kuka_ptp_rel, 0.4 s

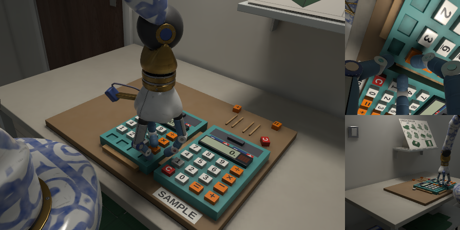R joints -26 23 -34 138 32 26 -32, 366 -22 864, 0 1 -100, 100 -4 0, 27, tips 0 -22 146, 18 11 144, -19 11 146. Torso joints 535. Base. Camera 16 -328 1252, 66 51 -55, 64 -77 5

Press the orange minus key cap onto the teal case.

PTP_REL {A1 -4.20, A2 -3.60, A3 -4.33, A4 -0.51, A5 -5.76, A6 3.78, A7 5.44}
GRIP(28.5)
